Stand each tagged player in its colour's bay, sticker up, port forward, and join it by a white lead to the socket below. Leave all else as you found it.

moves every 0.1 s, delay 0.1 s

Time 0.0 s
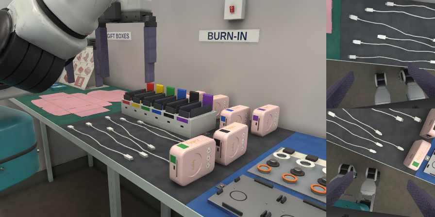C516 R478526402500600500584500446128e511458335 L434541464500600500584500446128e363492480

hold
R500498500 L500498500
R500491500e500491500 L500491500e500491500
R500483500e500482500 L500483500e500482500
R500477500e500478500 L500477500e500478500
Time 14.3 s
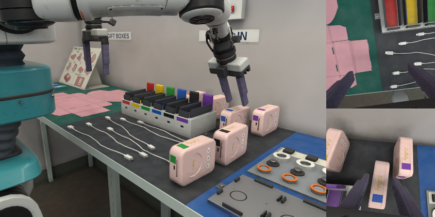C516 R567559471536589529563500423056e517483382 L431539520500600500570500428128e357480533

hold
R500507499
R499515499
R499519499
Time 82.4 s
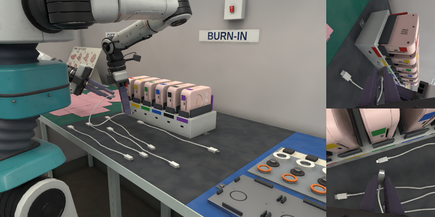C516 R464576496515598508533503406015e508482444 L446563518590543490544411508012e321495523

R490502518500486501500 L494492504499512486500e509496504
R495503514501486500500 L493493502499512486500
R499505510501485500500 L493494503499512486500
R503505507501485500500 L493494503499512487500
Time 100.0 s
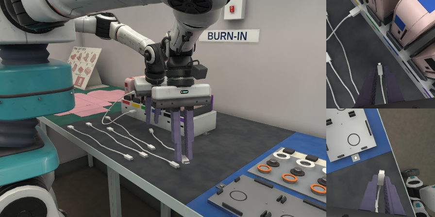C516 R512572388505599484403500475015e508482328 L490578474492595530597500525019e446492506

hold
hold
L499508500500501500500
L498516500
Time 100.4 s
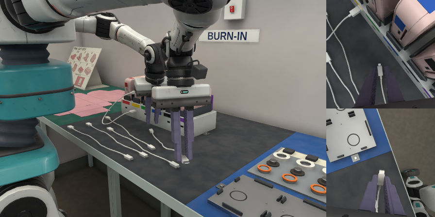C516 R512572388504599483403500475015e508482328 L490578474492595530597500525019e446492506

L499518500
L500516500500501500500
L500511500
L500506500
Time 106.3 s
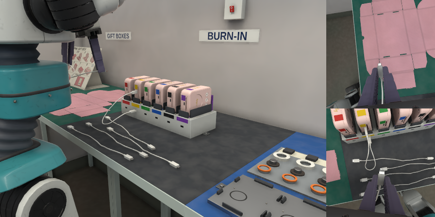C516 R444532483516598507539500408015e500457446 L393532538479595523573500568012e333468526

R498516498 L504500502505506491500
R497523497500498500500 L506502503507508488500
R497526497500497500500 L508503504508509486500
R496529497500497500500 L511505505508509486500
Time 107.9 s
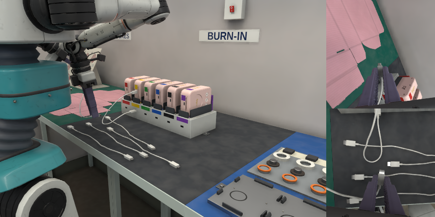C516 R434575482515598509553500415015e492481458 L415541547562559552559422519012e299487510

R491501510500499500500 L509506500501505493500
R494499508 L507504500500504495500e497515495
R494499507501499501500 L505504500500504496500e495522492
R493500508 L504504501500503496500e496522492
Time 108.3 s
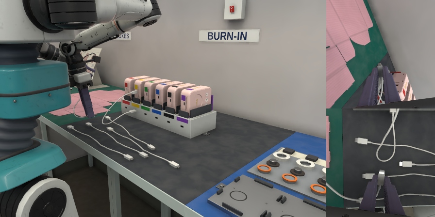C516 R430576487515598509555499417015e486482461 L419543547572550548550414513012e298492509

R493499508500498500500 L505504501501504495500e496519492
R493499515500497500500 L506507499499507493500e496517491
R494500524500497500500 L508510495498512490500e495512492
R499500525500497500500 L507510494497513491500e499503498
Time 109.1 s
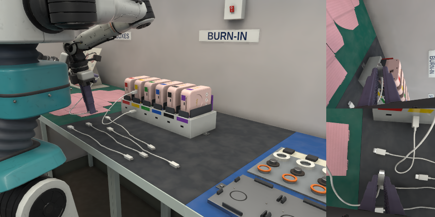C516 R428576501514598511561500421015e481483463 L425549544591534524534406507012e296499506

R515502512 L502505494498511496500e511487513
R518502513500498500500 L502505493498513495500e515489515
R522502515500498500500 L503507492497515494500e520494517
R524503517500497500500 L502507492497516493500e524498518
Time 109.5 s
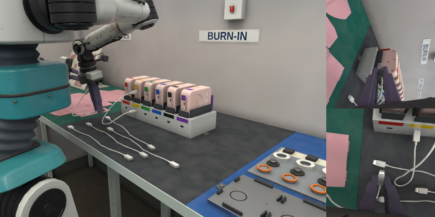C516 R434577506514599511563500422015e485484461 L425551543595528510528404504012e301494512

R524503518500497500500 L502507491498517493500
R524503517501498500500 L501506491499517493500
R522502516501498500500 L501505491499517492500
R518501514 L501504492499517492500
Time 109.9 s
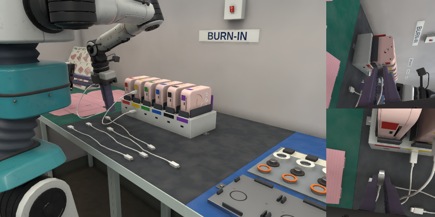C516 R446579514513599511566500425015e489485460 L426554539597517482517402501012e312495519

R514501511500499500500 L501504492499516492500e536514514
R510501509 L501504493499515492500e538514512
R507500507 L500503494500514492500
R504500504 L499503495500509495500
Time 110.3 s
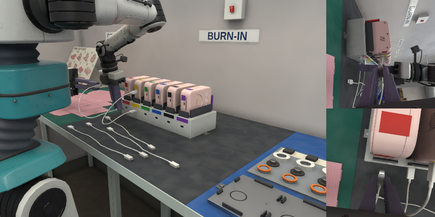C516 R452579519513599512568500426015e490486459 L426556536592506461507400500012e327501524

L500501498500504498500
hold
R500499500
hold
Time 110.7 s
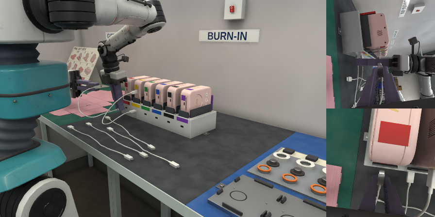C516 R453579521513599512568500426015e490487459 L426557534587501451500400500012e333505525

hold
R502500501
R504501502
R505501503
R504500504
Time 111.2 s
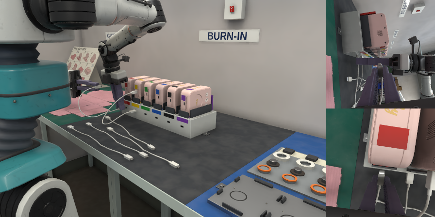C516 R454579521513599512568500426015e490487459 L426557534587501451501400500012e333505525

R504500505
R506500506
R508500507
R510500509
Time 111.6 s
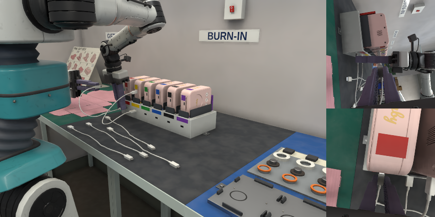C516 R455579522512599511568500426015e490487459 L426556534587501451500400500012e333505525

R512501511501500498500
R514501512
hold
R511501510
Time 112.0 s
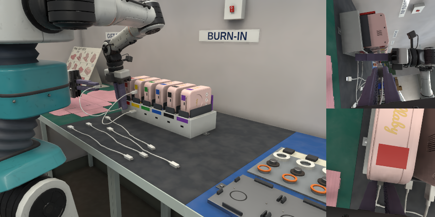C516 R456579523511599509568499427015e489488459 L426556534587501451500400500012e333505525

hold
hold
R506501506
R502501502
R500500500
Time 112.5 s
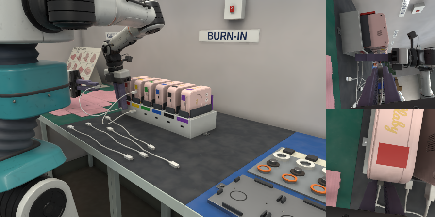C516 R456579523512599510568499427015e489488459 L426557534587501451500400500012e333505525

R499500499501500499511
hold
hold
hold
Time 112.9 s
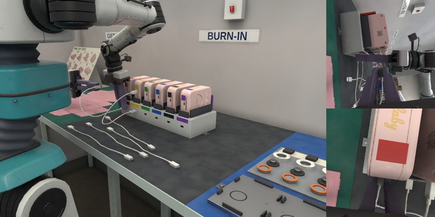C516 R456579523513598511568499427019e490487459 L426557534587501451501400500012e333505525

hold
hold
R500498500500500500524
R498485499
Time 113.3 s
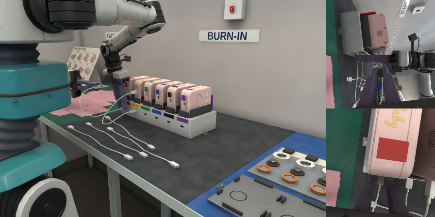C516 R456579523513598511568499427036e490487459 L426557534587501451501400500012e333505525

R497470497 L502500499
R497458495 L513501491
R498452493 L527502483499500499500
R499450492 L537503477
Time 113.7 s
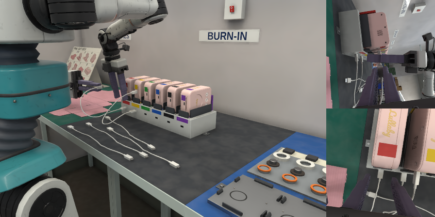C516 R455567522513598512568499427050e491480458 L429557533587501451500400500012e334505525

R499450491 L542504475500499500500
R500450489 L544503479500499500500
R501452486 L543503487e532502503
R503460485 L533502498e530500502
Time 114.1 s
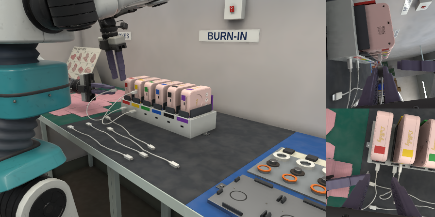C516 R455542517513598512568500427050e495468454 L449558522587499451499400501012e341508526

R504470487 L521500506e522502501
R502484492 L510500507
R500495497
hold
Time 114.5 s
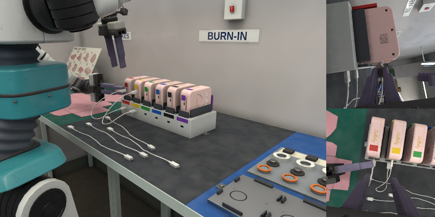C516 R456531512513598512568499427050e498461450 L457559524587499451500400501012e352508526

hold
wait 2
L499500501
L498500502
hold
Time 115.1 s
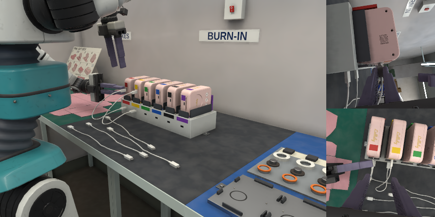C516 R456532512513598511568499427050e497461450 L457559524587499451500400501012e351508526

hold
L501499502
L503499503
L505500504
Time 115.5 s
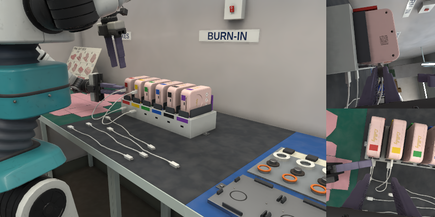C516 R456532512513598511568499427050e497461450 L456559525587499451500400501012e351508526

L505500505
L507500507
L509500510
L512500513
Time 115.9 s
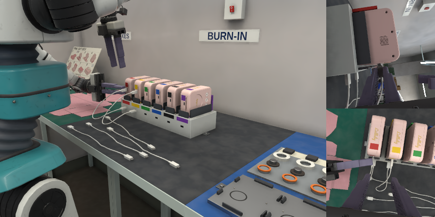C516 R455531512513598511568499427050e497461450 L457558525586499449499400501012e354509526

L514500515
R502501502 L512501513501496501500
hold
hold
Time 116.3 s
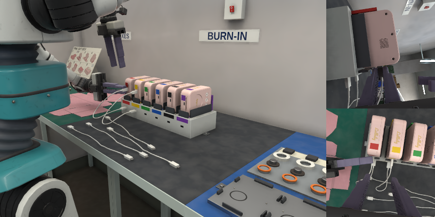C516 R455531512514598511568499427050e497461450 L458558526585499447499400501012e358511525

hold
L506500506
L502500501
L500500499
L499500499500498500511
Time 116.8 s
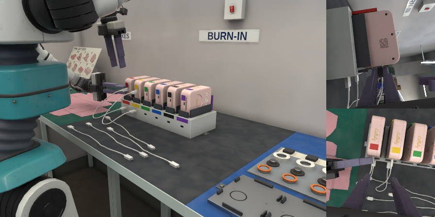C516 R456531512513598511568499427050e497461450 L458558526587499450499400500012e355509526

hold
hold
hold
hold
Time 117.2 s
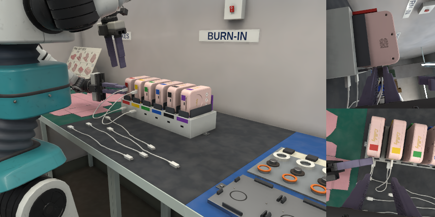C516 R456531512513598511568499427050e497461450 L458558526587499451499400500012e353509526

hold
hold
hold
R500501498500505500469 L488500507
R500502496500511499500 L475500514500500501500
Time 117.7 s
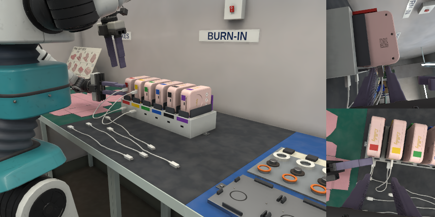C516 R456532512513598511567499426050e497461450 L458558526587499451499400501023e353509526

R499502495500515498500e493493502 L469499517500497503500
R499502494500518498500 L471498516500493505500
R500502494500519498500 L478497512499489507500
R500502494500518498500 L485496509499487509500
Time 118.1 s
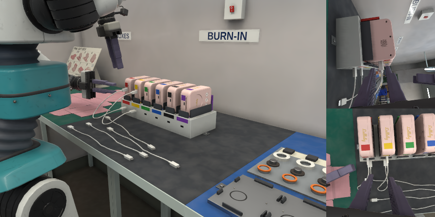C516 R455532510518598507548498412025e495459451 L445558533591504458505400501023e343505527

R500502493500518498500 L487496507499485510500
R500502493500518498500 L487496506499484511500
R500502494500518498500 L487496506499485511500
R500502494500518498500 L486495507500485510500
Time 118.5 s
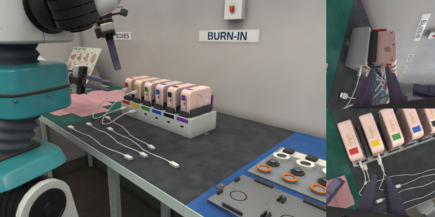C516 R455533507522597502522497402019e492458452 L439556536596519480520402505023e325495525

R499503493500518498500 L485495507500484510500
R499503493501518498500 L484494507500484510500
R499502493501518498500 L483494507500485511500
R499502493500517498500 L482495507500485511500
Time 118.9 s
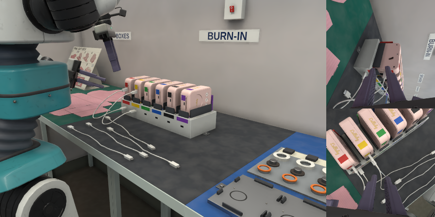C516 R455535504525597496494498400019e490458453 L432554539594533503533406512023e311490519

R499502494500517498500 L481494507500485511500
R499503494500518498500 L478494507500485512500
R499503493500518498500 L476493507500486512500
R499502493500518498500 L475492507499487513500
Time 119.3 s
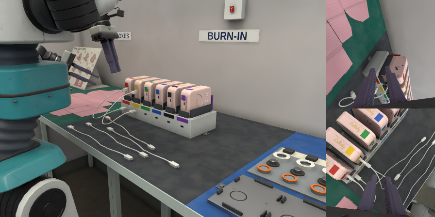C516 R455536501526596489467498406019e488458455 L423550542584549523545413521023e300489511

R498502493500518499500 L475491507498488514500
R498502494500518499500 L474492506497489515500
R499502494500516498500 L474493506495490516500
R499502495500513498500 L475494505494491516500
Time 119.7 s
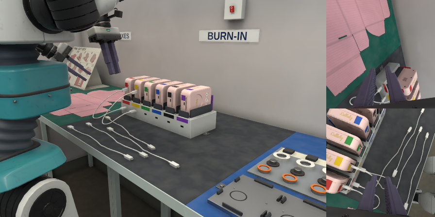C516 R454536499524595482443499418019e487459455 L412547545566566535558425533023e296486507

R499501497500507499500 L477494503493492516500
L478494502492492516500
L479494502492492515500
L479495502492492515500
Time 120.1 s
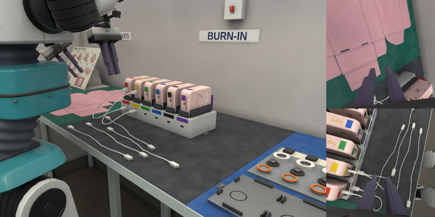C516 R454537497524595480435500424019e486459456 L403544546547582534567442546023e298482509

L480494502492492516500
L480494501492492516500
L481494501492492515500
L482494501492492515500
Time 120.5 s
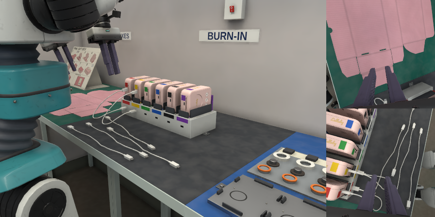C516 R454537497524595480436500424019e486459456 L394542546523593527572465560023e305477515

L482494501492492515500
L482494500492491515500
L484495500493492514500
L487495500495494512500
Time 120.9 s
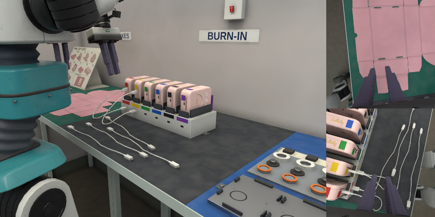C516 R454537497524595480436500423019e486459456 L386539547499599516569489572023e314473519

L492497500497496507500
hold
R500500500
hold
hold
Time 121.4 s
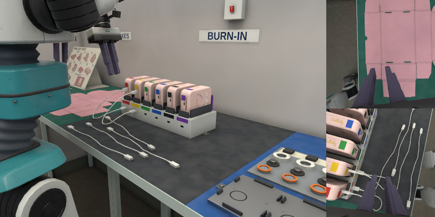C516 R454537497524595480436500423019e486459456 L383537547487599511565500576023e319471522

hold
B500500503
B498500511
B495500522
B493500534
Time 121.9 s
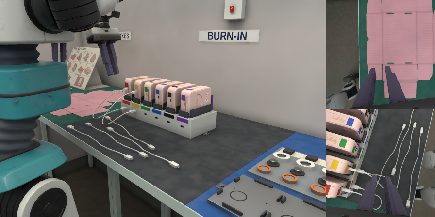C516 R452537498524595481437500422019e486459457 L380538546486599510563501578023e317471520

R498500500 L498499499 B491500545
B489499555
L499500500 B488499563
B486499569
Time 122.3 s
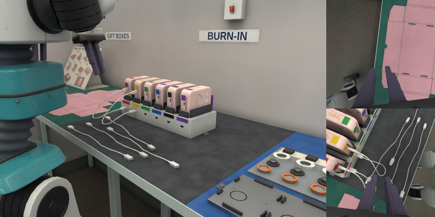C516 R436537502527595484449500414019e477459465 L358537538485599508551500586023e301471506

B485499573
B485499576
R500499500 B485499577
L500500500 B485499575
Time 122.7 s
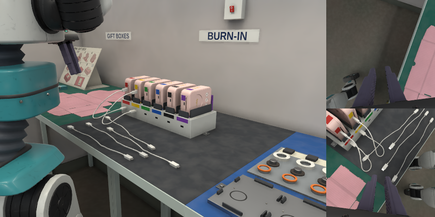C516 R412537503530595491470500405019e460459475 L327537520484599505530500595023e280471477

B486499572
B487499567
B488499561
B490499552
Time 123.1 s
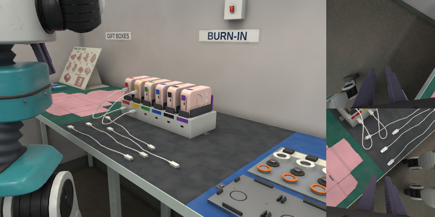C516 R389537498531595497491500400019e442459482 L302537498483599501509500600023e266471444

B492500542
L501500501 B494500532
B496500521
R501500500 B498500508
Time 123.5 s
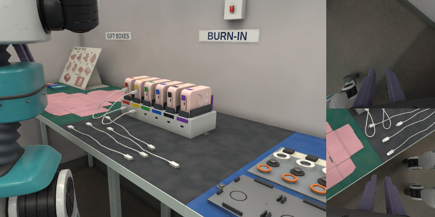C516 R377537494531595501503500400019e430459485 L291537483483599499497500600023e260471423

R502501501 L501500501 B493500494
B482500478
L502499500 B469501462
R502498497 B457502448
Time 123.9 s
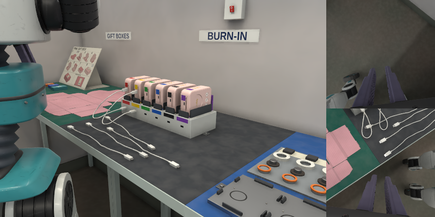C516 R382537490531595500500500400019e432459481 L296538482483599499501501600023e262471421

B448503439
B444503433
L500499500 B443504431
B445504434
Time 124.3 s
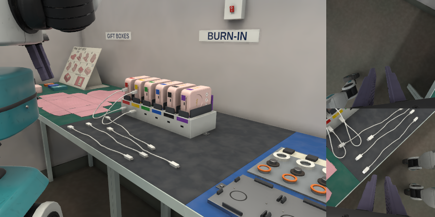C516 R404537467530595494481500402019e450459451 L318537476483599503520501598023e272471423

B451503441
L499501500 B461502452
B472501465
B485500481
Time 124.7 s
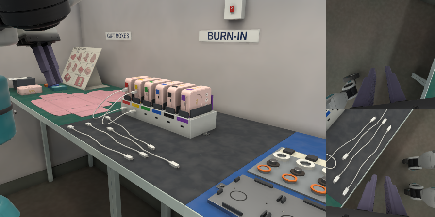C516 R418537444529595490465500406019e463459418 L335537467484598506536500593023e282471423

L499501501 B498500492
R499501502 L498501501 B507500489
R499501502 B513500475
L502500501 B519499460
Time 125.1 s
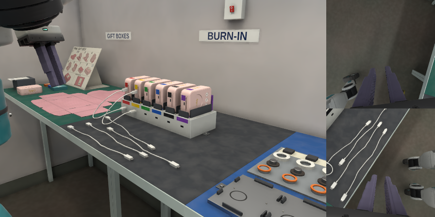C516 R422537442529595488461500408019e465459412 L340537469484599507540500592023e285471425

R502500500 B524499448
B527498439
B530498432
R501500499 B533498428
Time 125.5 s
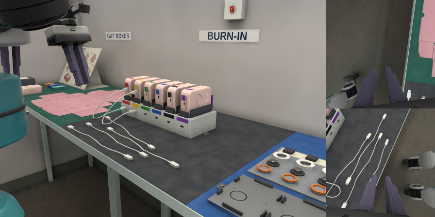C516 R442537446526595483446500416019e478459409 L366537486486599509554500584023e302471449

L501500500 B534498426
B533498427
B531498431
B528498438
